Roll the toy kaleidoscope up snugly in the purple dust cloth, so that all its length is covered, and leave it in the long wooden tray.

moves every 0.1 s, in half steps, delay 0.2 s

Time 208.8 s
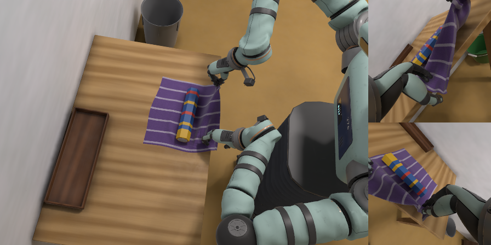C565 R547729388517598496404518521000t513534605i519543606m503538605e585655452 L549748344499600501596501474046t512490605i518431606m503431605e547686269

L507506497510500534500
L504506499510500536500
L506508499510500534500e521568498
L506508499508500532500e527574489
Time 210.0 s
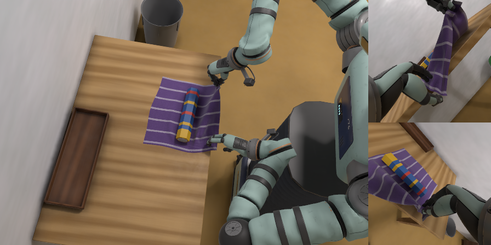C565 R547729388517598496404518521000t513534605i519543606m503538605e585655451 L550751343461591511588541476046t512490605i518431606m503431605e552705269

L494504499499500504500t500514499i500489500m500483499e505508493
L494502501501500504500t500509499i500491499m500489499e505508493
L496502501m500496500e503506494
L496502499502500502500e503506494
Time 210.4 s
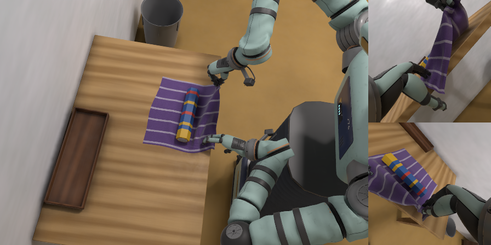C565 R547728388517598496404518521000t513534605i519543606m503538605e585655451 L548752344458590511587543476075t512504604i518418606m503415605e554708268

L494500501501500504500i500499500m500501500e505506495
L494500501m500501500e503502496
L496502501502500502500
L496502501502500502500
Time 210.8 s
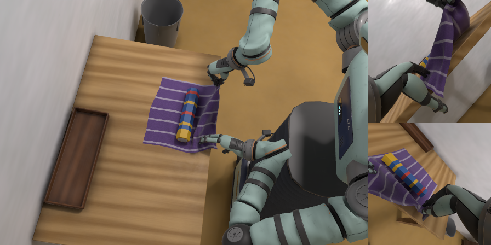C565 R547728388517598496404518521000t513534605i519543606m503538605e585655452 L547753344456589511586545477080t512507604i518414605m503414605e555710267

L496502501502500502500
L498502500500500502500
hold
hold
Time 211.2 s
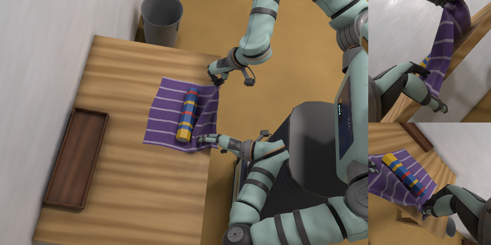C565 R547728388517598496404518521000t513534605i519543606m503538605e585655451 L545754344455588512585547477080t512507604i518414605m503414605e555711267

Lm500502500
Li500502501
L504496499500498502500m500502501
L512488500501496504500
L524488502504492511500e531556506
L538498505504484521500m500499500e559596513
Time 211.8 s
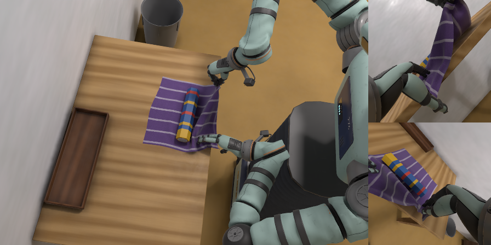C565 R547729388517598496404518521000t513534605i519543606m503538605e585655451 L545754344453588512585548477080t512507604i518414605m503414605e555712267

L546504506505480527500i500499500e575606522
L546506506505482527500e577590524
L534504502502486521500e558560517
L518500501502492511500
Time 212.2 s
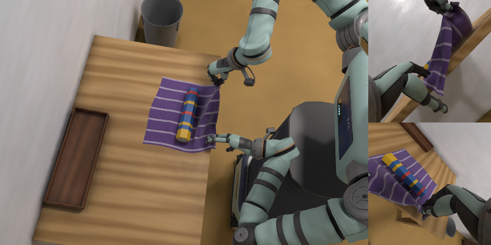C565 R547728388517598496404518521000t513534605i519543606m503538605e585655452 L552753345441580509579559487079t512507604i518415606m503415606e567729270

hold
hold
hold
Lt502491501i501496499m500491498
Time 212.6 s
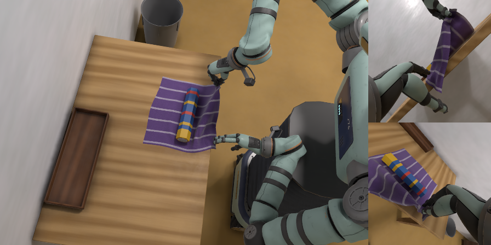C565 R547728388517598496404518521000t513534605i519543606m503538605e585655452 L556754346433574506574567494079t512507604i518415606m503414606e575738272

Lt503483502
Lt502486502i501496499m500491498
Lt501486501i501496498m500491497
L500498498t501487500m500491497
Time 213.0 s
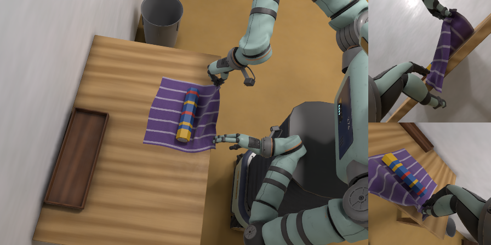C565 R547728388517598496404518521000t513534605i519543606m503538605e585655452 L556754346433574506574567494074t514496606i519412605m503406604e575738272

Lt501487500i500495498m500491497
Lt501489500i500492497m500494498
Lt501490499i500492496m500495498
Lt501489499i500496498m500496499
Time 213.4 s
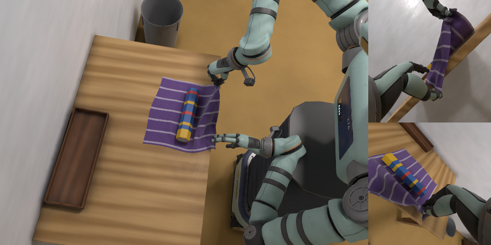C565 R547729388517598496404518521000t513534605i519543606m503538605e585655452 L556754346433574506574567494067t516481606i519407602m503396601e575738272

Lt501491499i500497498
Li501496498m500497499
Lm500497499
Li500496498m500496498
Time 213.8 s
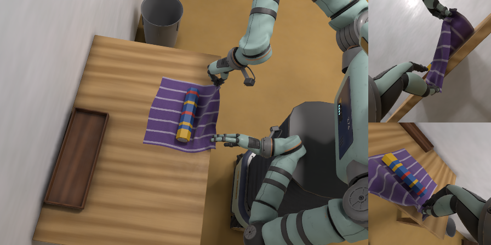C565 R547729388517598496404518521000t513534605i519543606m503538605e585655452 L556754345433574506574567494060t517470605i519402600m503391599e575738272

Li501497498m500493496
Li501497498m500494496
Li501497498m500495497
Lm500496498
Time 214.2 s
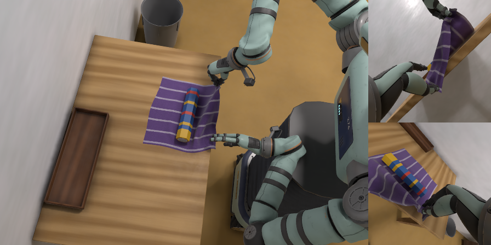C565 R547729388517598496404518521000t513534605i519543606m503538605e585655452 L556754345433574506574567494063t517468605i520399599m503385596e575738272

hold
Li500497498m501497498
Li500497498m501497498
Li500497498m500497498
Li500497498
Li500497498
Li500497498
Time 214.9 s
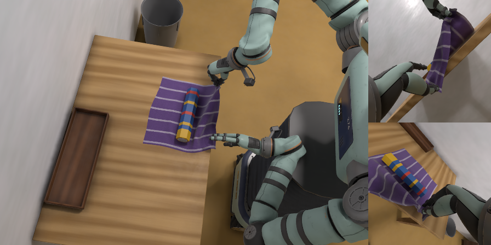C565 R547729388517598496404518521000t513534605i519543606m503538605e585655452 L556754345433574506574567494068t517468605i520397597m504377592e575738272

Lt500499500i500497498
L502500500500500502500i501497498
L499514506501498514500t500501500i501497498
L494526511501496527500t500503501i500497498e514512515
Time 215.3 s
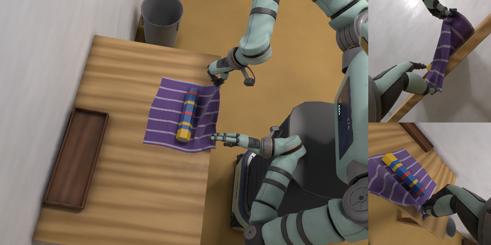C565 R547729388517598496404518521000t513534605i519543606m503538605e585655452 L556754345433574506574567494070t517468605i520394595m503377591e575738272

L488528512501498529500t500504501i500497498e516514515
L480522511502498525500t500504501i500497498e508508512
L472512509501498514500t499505501i500497498e501500508
L466502506501500504500t499505501i500497498e494494501
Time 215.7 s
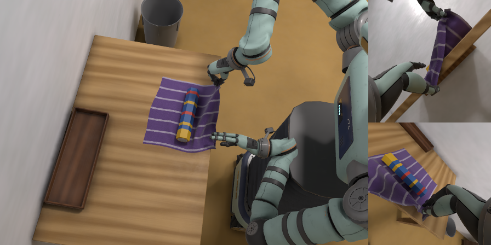C565 R547729388517598496404518521000t513534605i519543606m503538605e585655451 L554759348422563505562578495074t517470606i521390592m503377591e577740275

L465498504t499505501i500497498e491494494
L469496502t499505501i500497498e493494495
L488490500t499505501i501497498e497496495
L505484497t499505500i501497497
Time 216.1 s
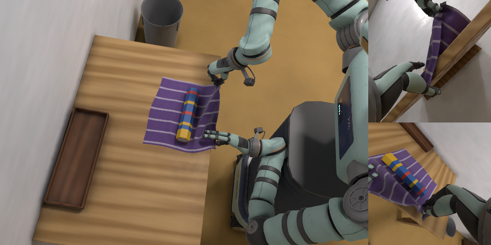C565 R547729388517598496404518521000t513534605i519543606m503538605e585655451 L546760349418557505557582496080t516476607i521387590m503377591e577740275

L515486497
L519488495t500501500i500497497
L515484495t500501500i500497497
L509478496t500501500
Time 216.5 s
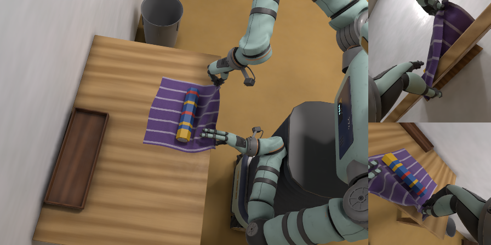C565 R547729388517598496404518521000t513534605i519543606m503538605e585655451 L545759349418558505557582496080t515481608i522384587m503377591e577740275

L505474497i500498498
L501472496t500501500
L499470496
L499470496t501501500i500499499
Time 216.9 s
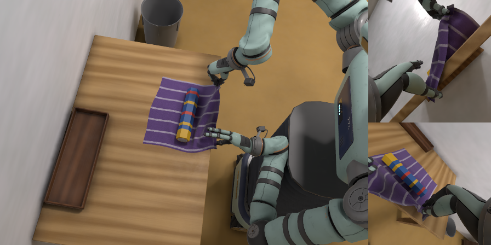C565 R547729388517598496404518521000t513534605i519543606m503538605e585655451 L548754348419558505558582496080t515482608i522381584m503377591e578740273

L501470496e486490499
L501472496
L500482498
Lt501500500
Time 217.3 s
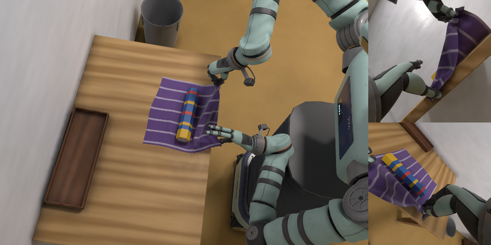C565 R547729388517598496404518521000t513534605i519543606m503538605e585655451 L547748348419558505558582496080t516483608i522380582m503377591e576739273

hold
hold
L499510496501500504500
L496520491501500508500
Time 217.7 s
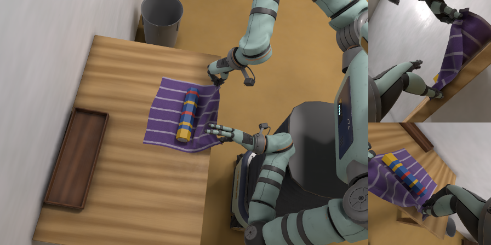C565 R547729388517598496404518521000t513534605i519543606m503538605e585655451 L547746347418558505557582496080t517484608i522380582m503377591e576738273

L493514484501498506500
L491502480
L494488487500500500500
L499476496
